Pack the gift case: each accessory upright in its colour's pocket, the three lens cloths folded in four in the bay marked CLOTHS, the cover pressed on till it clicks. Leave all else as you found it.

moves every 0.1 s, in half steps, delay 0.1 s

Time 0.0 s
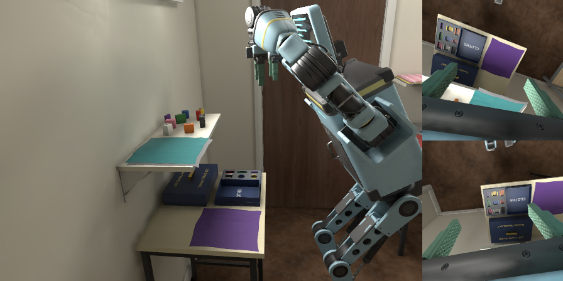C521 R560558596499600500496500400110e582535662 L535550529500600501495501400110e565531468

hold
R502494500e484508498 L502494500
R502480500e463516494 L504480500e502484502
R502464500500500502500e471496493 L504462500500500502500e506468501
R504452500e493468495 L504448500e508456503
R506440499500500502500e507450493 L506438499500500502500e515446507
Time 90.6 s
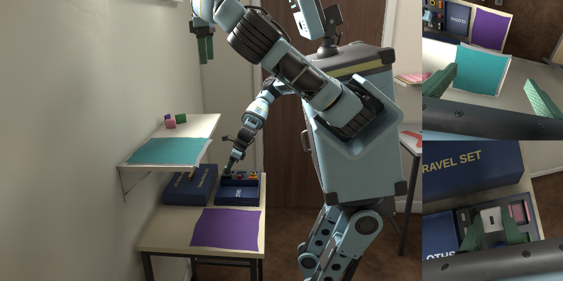C521 R503671605453588508516499599029e570578647 L491525499500600501484500401110e520506438

R498504498
R500506500
R502506500
R504504500
R504502500
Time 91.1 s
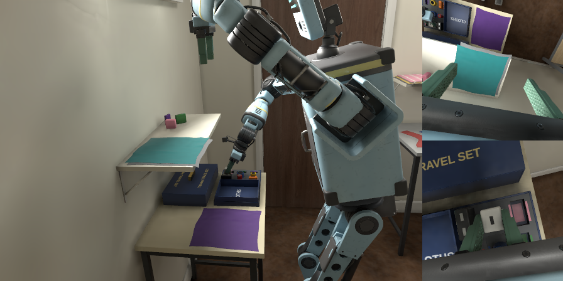C521 R503672604453588508516499599029e569578647 L491525499500600501484501401110e520506438

R502502500500502496500
R500504500499502492500
R498504500499500490500
R498504500497500490500
R496504500497500492500
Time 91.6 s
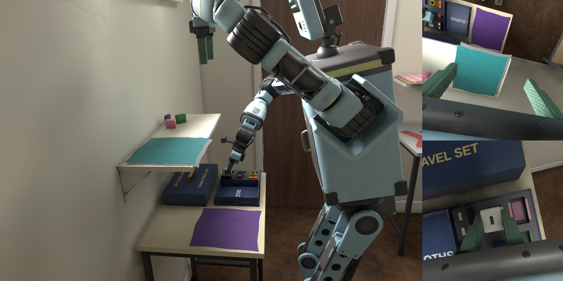C521 R503673604460591507517499599029e567577646 L491525499500600501484500401110e520506438

R496504500499500492500
R498508500
R500510500
R500512500
R500510500
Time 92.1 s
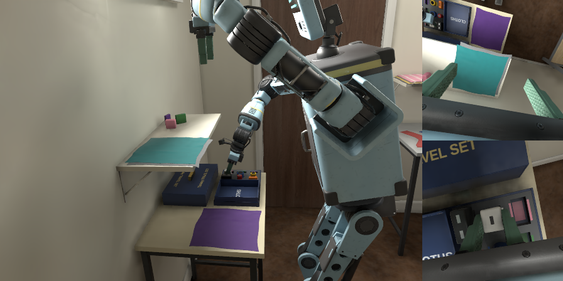C521 R503676605463593507517499599029e565578645 L491525499500600501484500401110e520506438

hold
hold
hold
R500500500500500500506
hold
hold
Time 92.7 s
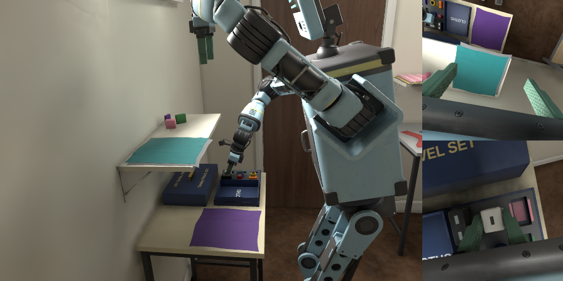C521 R503677605463593507517499599035e565578644 L491525499500600501484500401110e520506438

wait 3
R500492500
R500484500
R500474500
R502466500
R508454499e513470513
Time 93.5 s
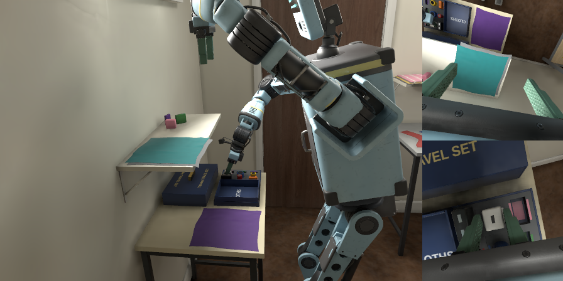C521 R503673604463592507517499599035e566577645 L491525499500600501484501401110e520506438

R518444498
R533436493
R545430489
R537418486500498500500
R520410484e527462513
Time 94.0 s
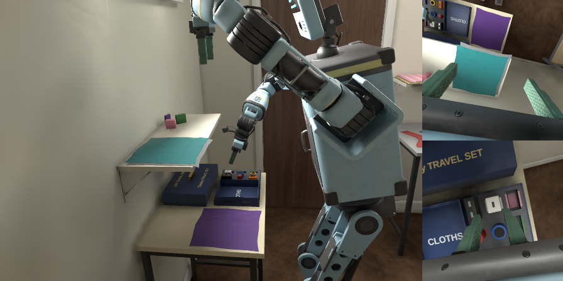C521 R510657603463592507517499599035e574569650 L491525499500600501484501401110e520506438

R508406483500498498500e517458508
R500408484500496498504e511464505
R496406484e508466503
R498408484500498500500e504470500
R496402482500498500500e502464500
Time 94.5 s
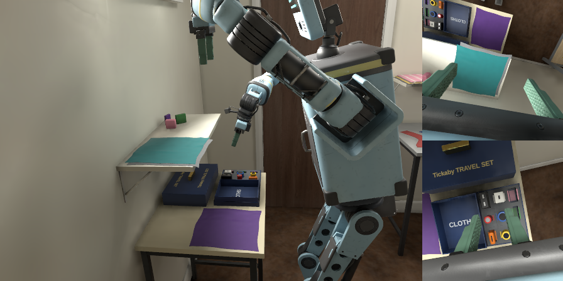C521 R513632599463593506514499599039e579559653 L490525499500600500484500401110e520506438

R498406482500496498500e498464498
R494404482e496462496
R492406483500498500504
R486406483500498500500
R478410482500496500500
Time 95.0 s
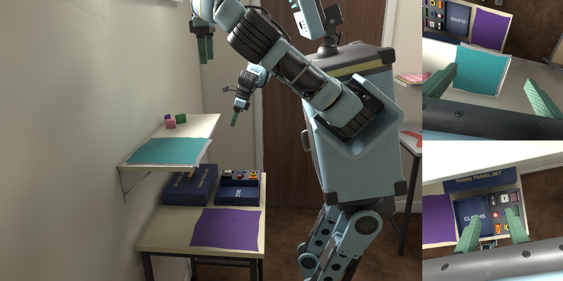C521 R511605594462593505512500599043e579549652 L491525499500600501484501401110e521506437

R462414482500496500500
R448424481e457454474
R432436481500498500500
R420450484500496500500
R412464485
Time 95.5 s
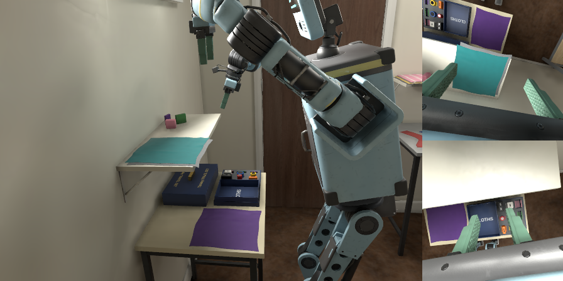C521 R498581588463593504509500600043e566537644 L491525499500600500484500401110e520506438

R408480487500498502500
R404490489500498502500
R402496490e441492452
R402496490500498502500
R400498490
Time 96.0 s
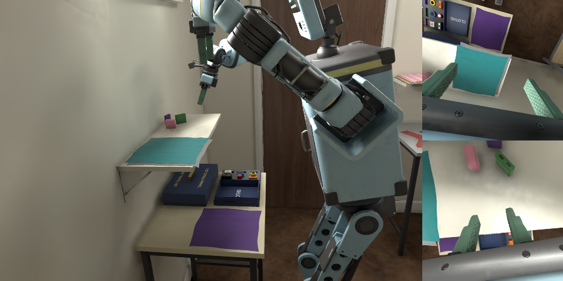C521 R475577585463593503507500600043e552535634 L491525500500600500484500401110e520506438

R402500490500498502500
R405502491500498502500
R411514493500498502500
R425532493
R453542495
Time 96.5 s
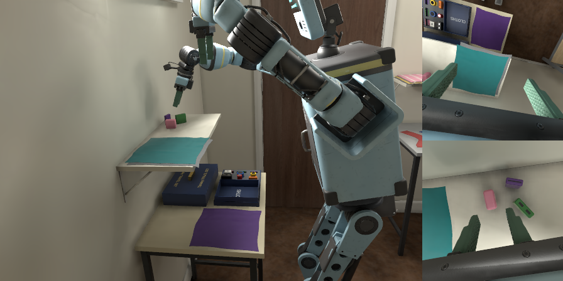C521 R447578582463593502505500600043e534539613 L491525499500600500484500401110e521506437

R478546498500500502500
R494536503
R498524502
R500512502
hold
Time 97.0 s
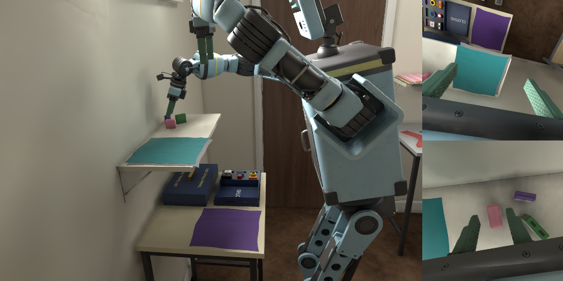C521 R442587581462593502505500600043e533543612 L491525500500600500484500401110e521506438

R500500500
hold
hold
R500504500
R500508500
R500518500
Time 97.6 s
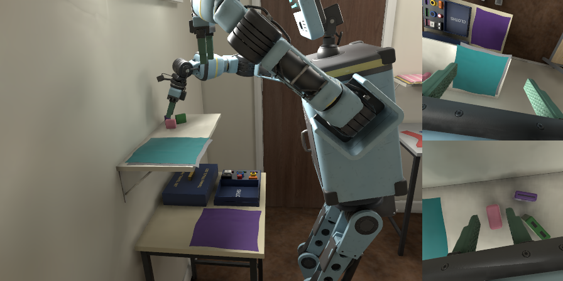C521 R442588581462593502505500600043e533543612 L491525499500600501484501401110e521506437

R500524500
R500528502
R500528502
R500520500
R500510500
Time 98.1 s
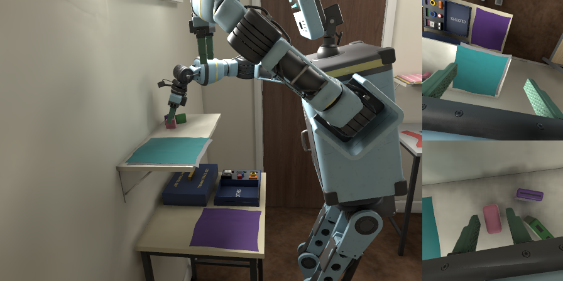C521 R442595581462593502505500600043e532546613 L491525499500600501484500401110e520506437

R500504500
hold
R500500500500500500497
hold
hold
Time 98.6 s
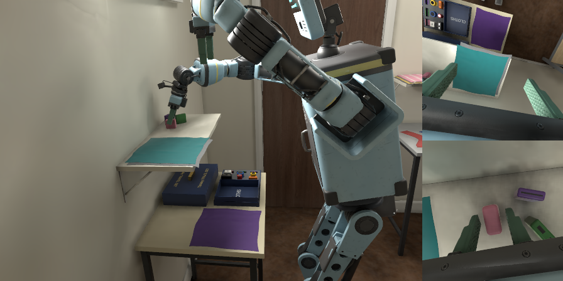C521 R442596581462593502505500600040e532547613 L491525499500600501484501401110e521506437

R500500500500500500497
hold
R500500500500500500497
hold
R500500500500500500497
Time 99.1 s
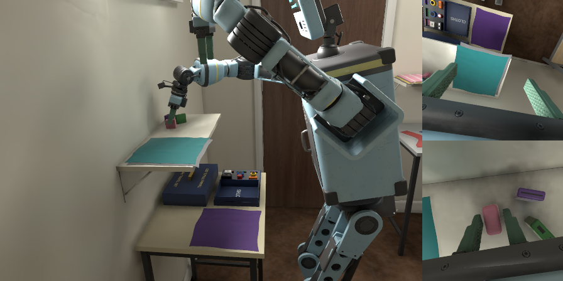C521 R442596581462593502505500600034e532547613 L491525499500600501484500401110e521506437

hold
R500500500500500500497
hold
R500500500500500500497
hold
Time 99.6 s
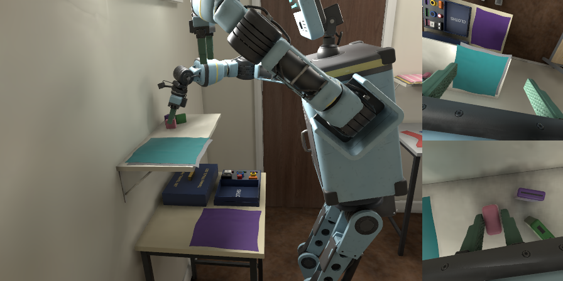C521 R442596581462593502505500600025e532547613 L491525499500600501484500401110e521506437

R500500500500500500497
hold
R500500500500500500497
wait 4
R500494500
R500484500
R500470498
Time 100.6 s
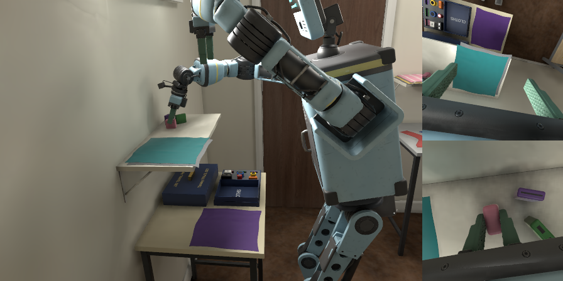C521 R442595581462593502505500600023e532546613 L491525499500600501484500401110e520506437

R502458500
R506444501e506466497
R515434507
R540444520500502502500
R566462534500504502500
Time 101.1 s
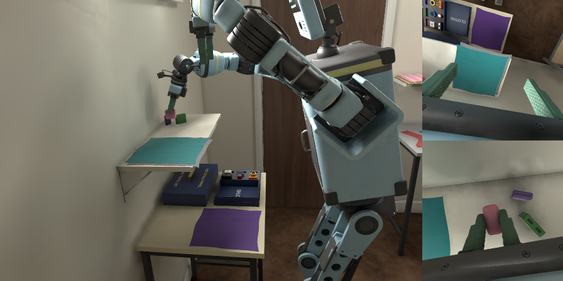C521 R444582582462593502505500600023e534540613 L491525499500600501484501401110e520506437

R581482542500504504500
R589496543500504504500
R591506543500504502500
R589506541500504502500
R589504541500504502500
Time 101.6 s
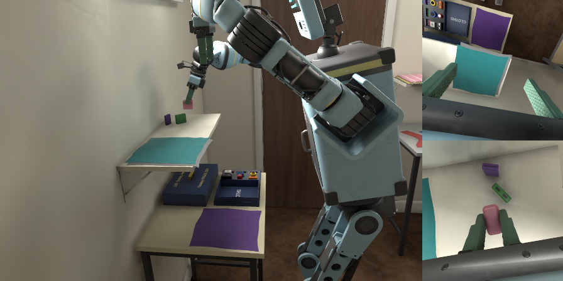C521 R467578594459591504509500600023e555538637 L491525500500600501484501401110e520506437

R589504543500504502500
R589506543500504504500e583510548
R589512543500506504500
R587520542
R582532540500504502500
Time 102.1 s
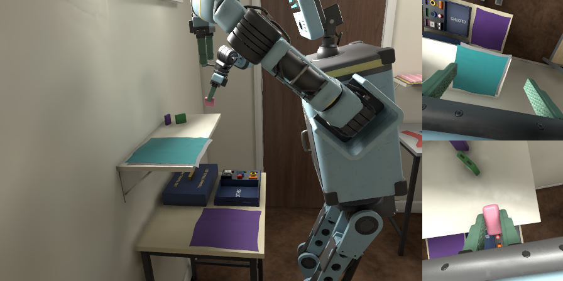C521 R492580606455589506513500599023e578543651 L491525499500600501484501401110e520506437

R572548535502504502500
R561564530502504502500
R549580523
R534588517500502500500
R521594510
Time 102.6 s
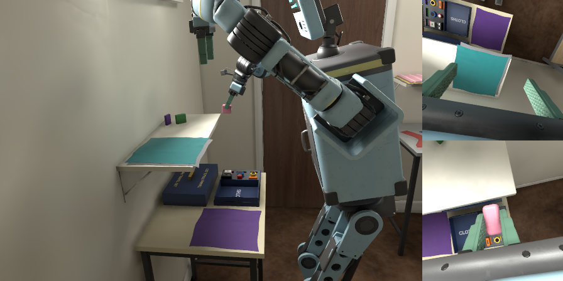C521 R508594614454588508516499599023e594552656 L491525499500600501484501401110e520506437

R511598505
R502600502
R500600500e490514501
R500598500e484512500
R500594500e478516498
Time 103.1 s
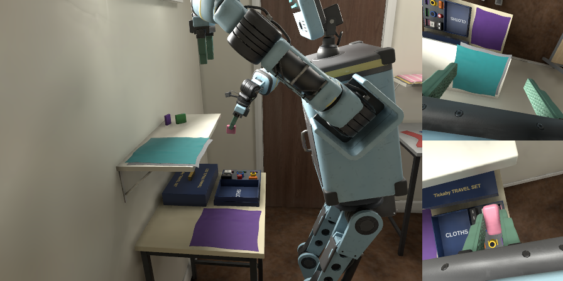C521 R511624615454588509516499599023e595560656 L491525499500600501484501401110e520506437

R502596500e474520497
R500598500e469526495
R490592501e459524492
R484592504e453526489
R476576504e455526488
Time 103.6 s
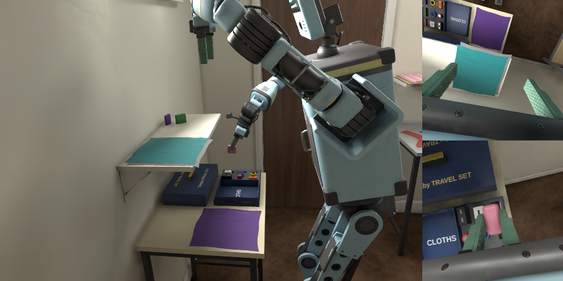C521 R510648615454588509516499599023e588565655 L491525499500600501484500401110e520506437

R472560505e459522488
R482546504e471518489
R492536501e483516492
R498532500e487514493
R502532500e489514495
